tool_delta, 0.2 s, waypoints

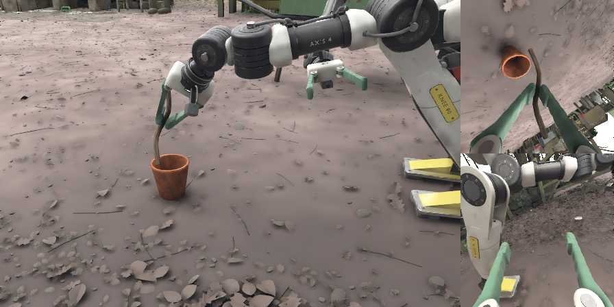R 275 276 969, -1 7 -100, -98 18 2, 124. L -161 327 875, -52 75 40, -84 -53 -9, 10. Camera 563, 0 43 90, 100 1 0

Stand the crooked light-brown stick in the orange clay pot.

L477501513505491484491
